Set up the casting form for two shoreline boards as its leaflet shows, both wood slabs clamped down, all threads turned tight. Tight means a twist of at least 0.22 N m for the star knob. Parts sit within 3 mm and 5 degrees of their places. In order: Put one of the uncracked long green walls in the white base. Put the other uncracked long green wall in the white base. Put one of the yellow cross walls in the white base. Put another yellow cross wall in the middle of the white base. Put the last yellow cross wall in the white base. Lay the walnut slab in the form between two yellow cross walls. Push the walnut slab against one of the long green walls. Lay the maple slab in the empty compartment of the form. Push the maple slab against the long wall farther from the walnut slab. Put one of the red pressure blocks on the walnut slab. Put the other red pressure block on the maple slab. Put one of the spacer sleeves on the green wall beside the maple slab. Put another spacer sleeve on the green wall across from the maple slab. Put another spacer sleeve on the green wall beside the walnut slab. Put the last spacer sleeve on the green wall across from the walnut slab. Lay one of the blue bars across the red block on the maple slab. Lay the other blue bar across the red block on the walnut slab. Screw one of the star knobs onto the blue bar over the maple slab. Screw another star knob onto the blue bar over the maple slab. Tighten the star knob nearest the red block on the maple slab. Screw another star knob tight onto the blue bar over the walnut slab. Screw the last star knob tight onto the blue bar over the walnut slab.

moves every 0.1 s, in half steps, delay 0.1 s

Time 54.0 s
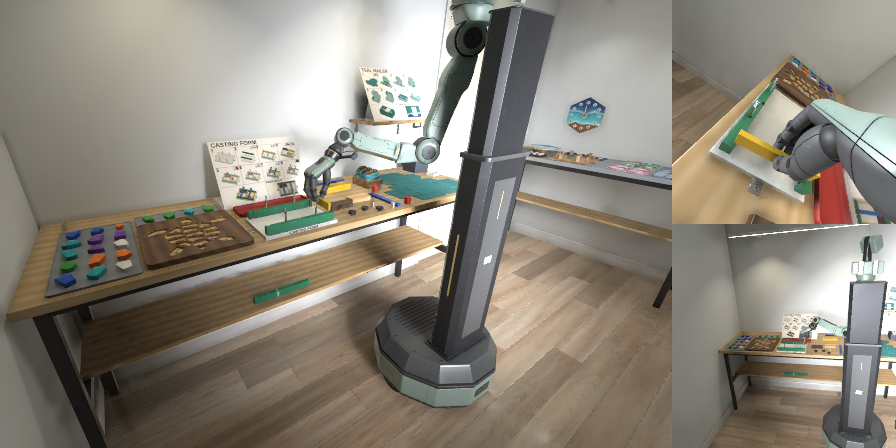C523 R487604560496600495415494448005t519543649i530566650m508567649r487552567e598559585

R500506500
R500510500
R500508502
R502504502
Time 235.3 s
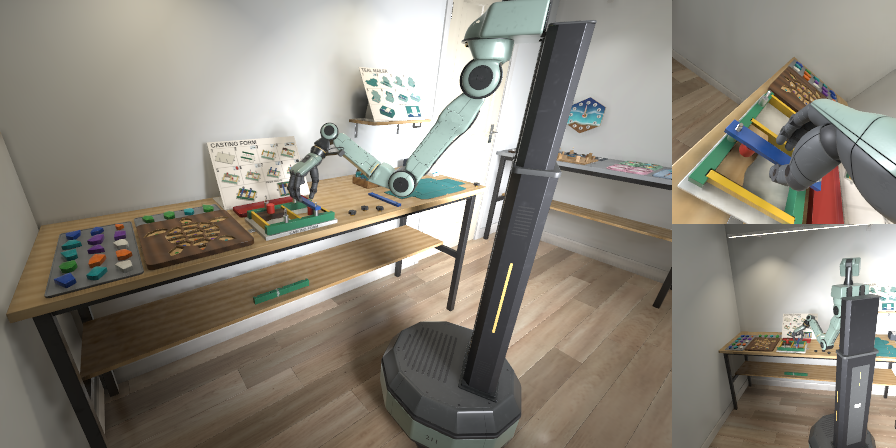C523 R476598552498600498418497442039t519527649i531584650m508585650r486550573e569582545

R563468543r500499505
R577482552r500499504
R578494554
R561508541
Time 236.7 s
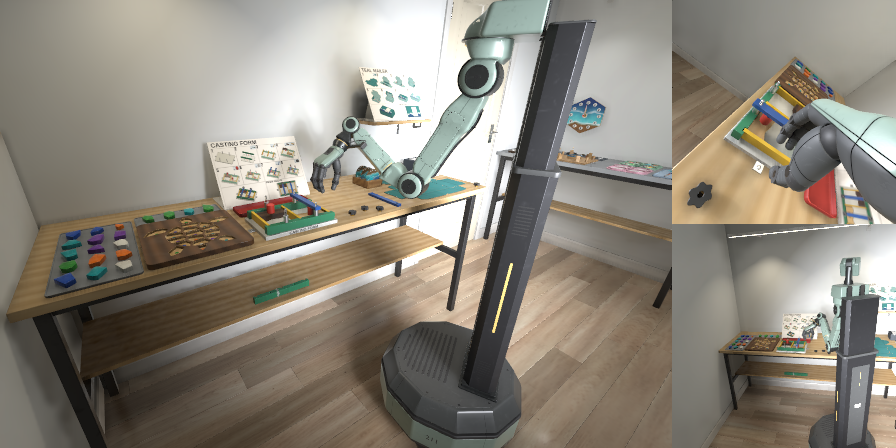C523 R497595566498600498418497442040t519526649i531585650m508585650r486549580e580585549

Re509486494
Re511482492
Re513478491
Re513474491
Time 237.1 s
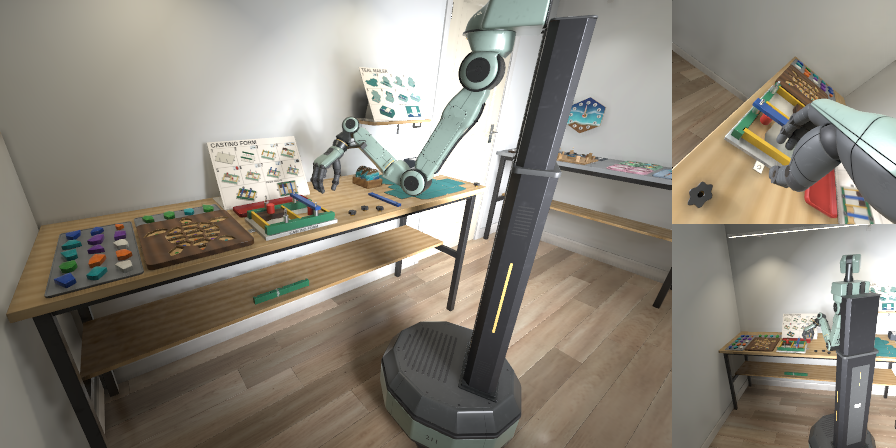C523 R497595566498600498418497442040t519526649i531585650m508585650r486549580e582581548

Re515472491
Re514470489
Re515468491
Re515466491
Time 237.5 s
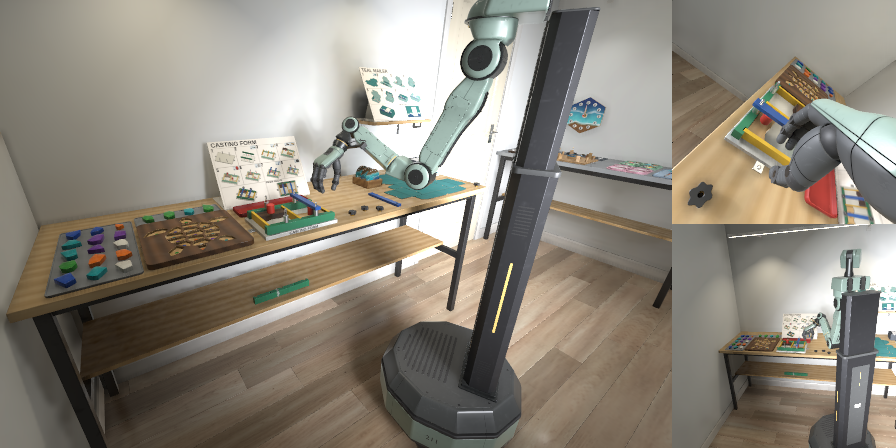C523 R497595566498600498418497442040t519526649i531585650m508585650r486549580e584575546

Re515466491
Re513466491
Re513466491
Re511464492
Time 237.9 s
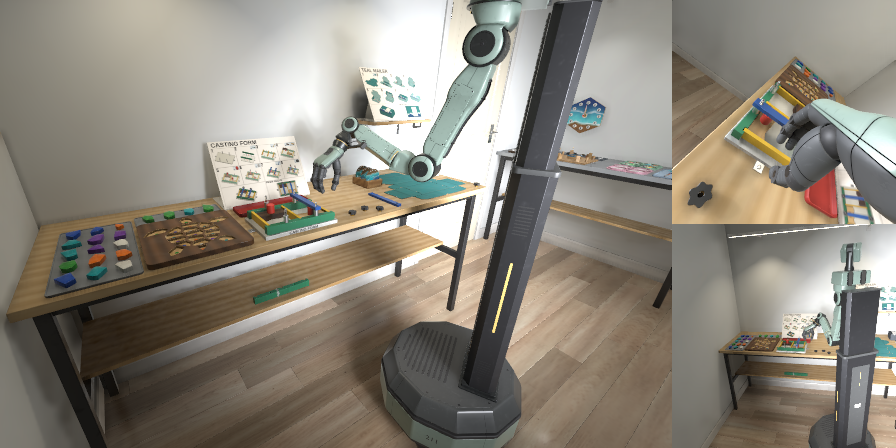C523 R497595566498600498418497442040t519526649i531585650m508585650r486549580e587567544

Re511464492
Re511464494
Re509464494
Re509464494
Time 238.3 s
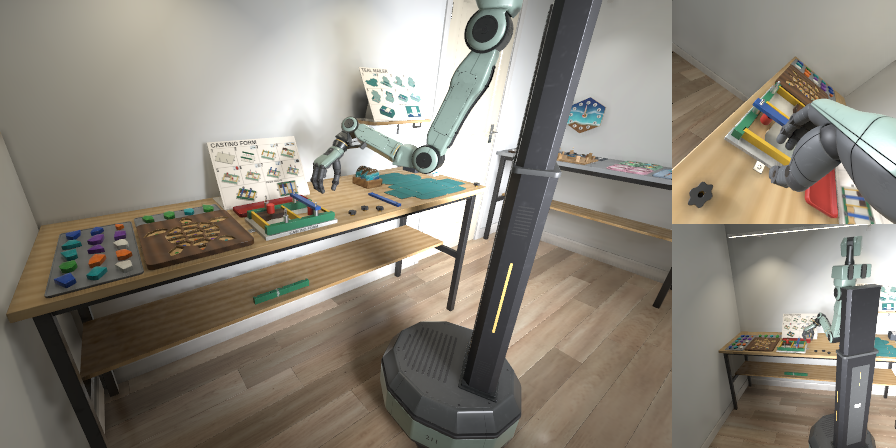C523 R497595566498600498418497442040t519526649i531585650m508585650r486549580e590557543

Re507464495
Re507466495
Re506472497
R500498500e504478497
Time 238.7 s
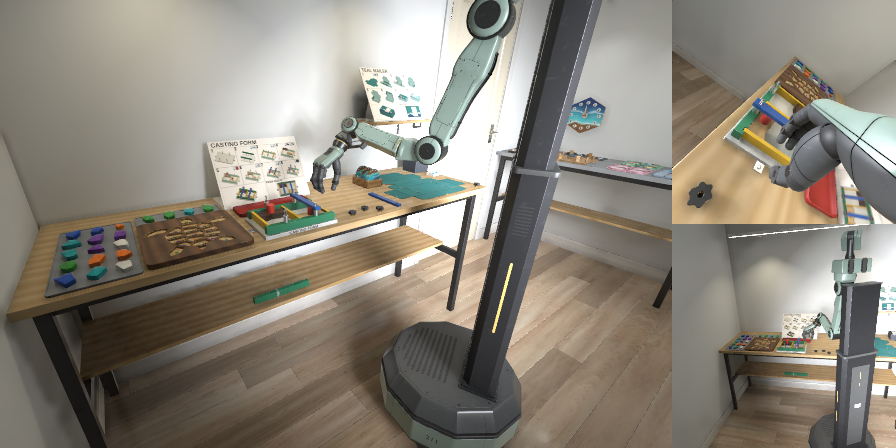C523 R497595566498600498418497442040t519526649i531585650m508585650r486549580e591551542

Re504484497
Re504488497
hold
R500498500
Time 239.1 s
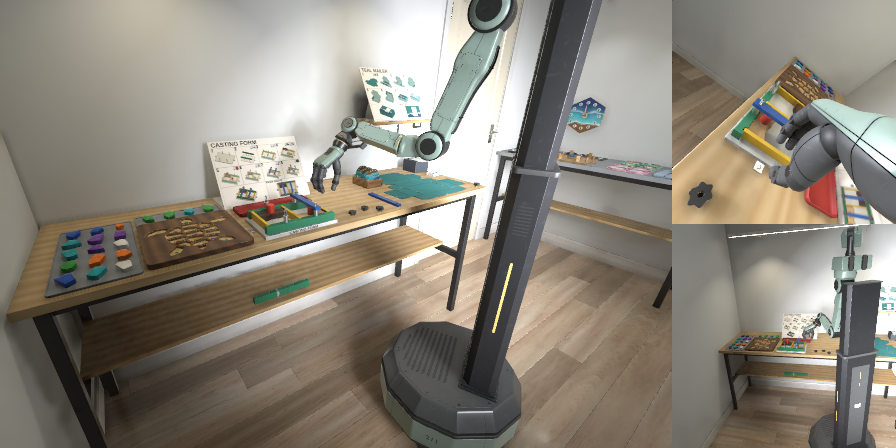C523 R497595566498600498418497442040t519526649i531585650m508585650r486549580e591547542

hold
hold
R519500513
R538504527502502500500
R561510541
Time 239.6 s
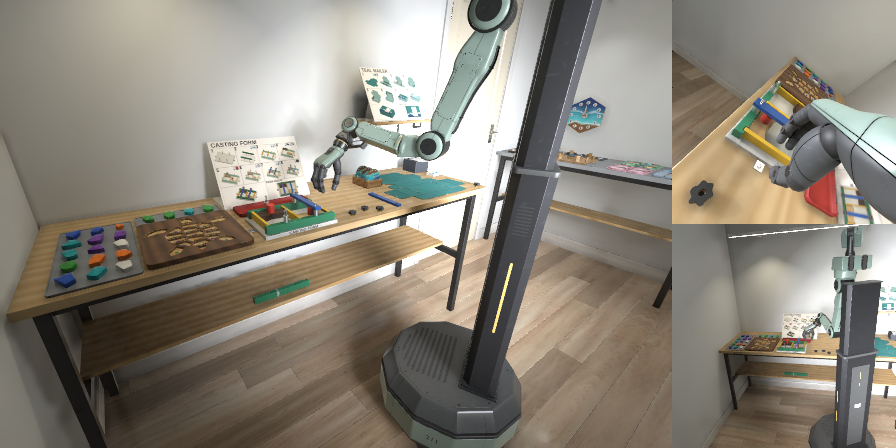C523 R498595567498600498418497442040t519526649i531585650m508585650r486549580e592547542

R579514552
R587516558
R587518560
R587518560
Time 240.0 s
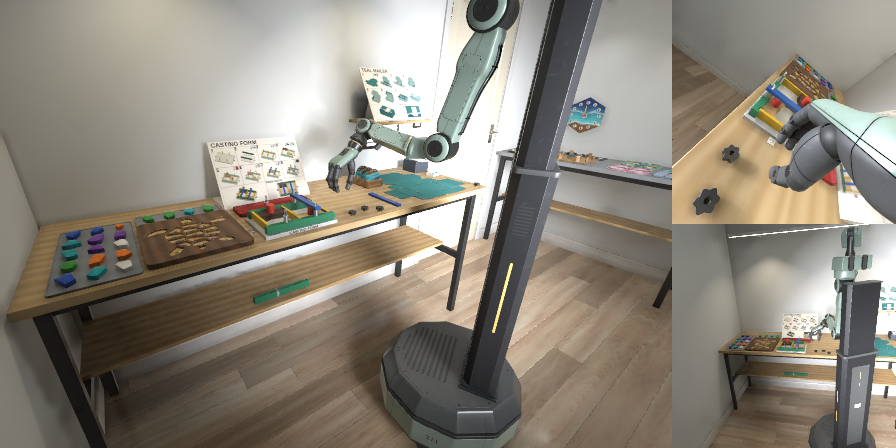C523 R514598578497600499418497443040t519526649i531585650m508585650r486549580e600549541

R587518560
R587518560
R587518560
R587516560
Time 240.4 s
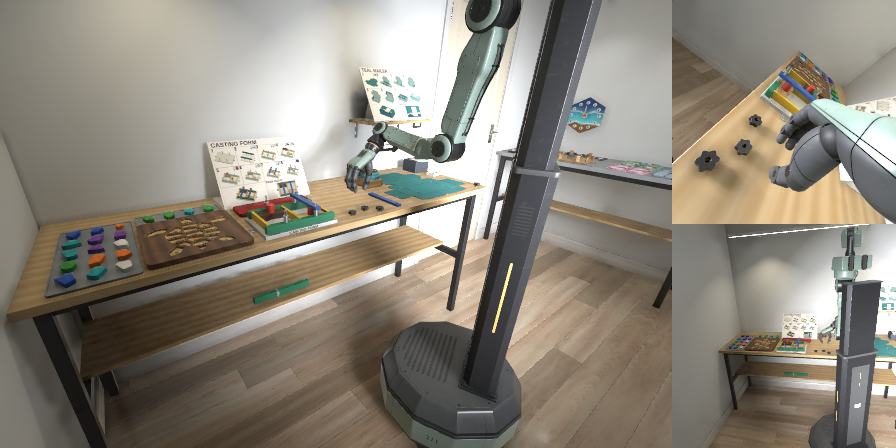C523 R534602592497600498418497443040t519526649i531585650m508585650r486549580e605549543

R588516562
R587520560
R582522555
R561522543
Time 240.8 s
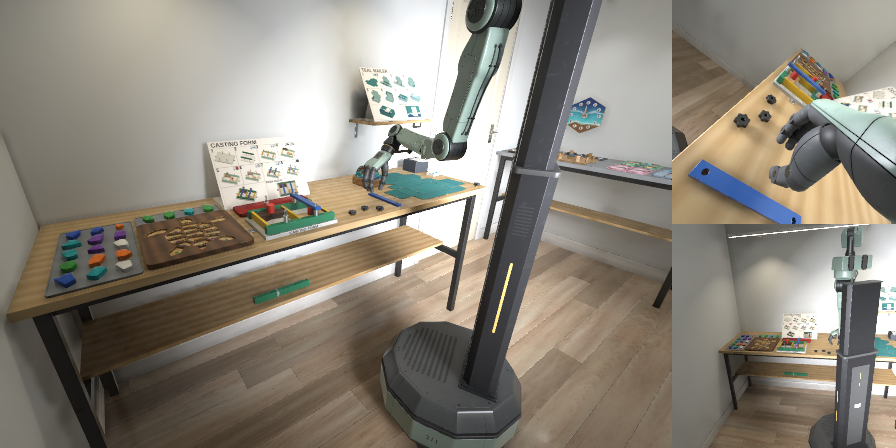C523 R553606605497600498418497443040t519526649i531585650m508585650r486549580e608549547

R538522527
R517514513
R505504505502502498500
R502502502
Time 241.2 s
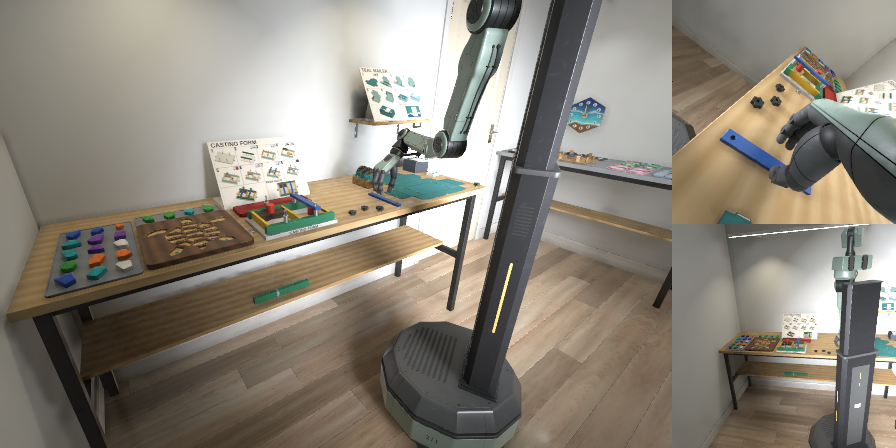C523 R563610612498600499418497443040t519526649i531585650m508585650r486549580e609548552

hold
hold
hold
R500518500t500502500i500497500m500497500
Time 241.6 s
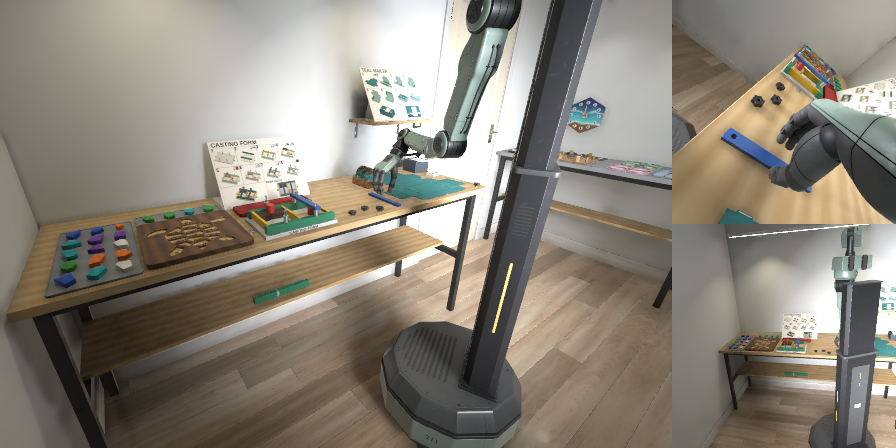C523 R563611612498600499417498444040t519526649i531585650m508585650r486549580e609548552

R500536500500498500500t500505500i500494500m500494500
R500536500
R500528500t500504500i500494500m500494500
R500518500t500504500i500494500m500494500
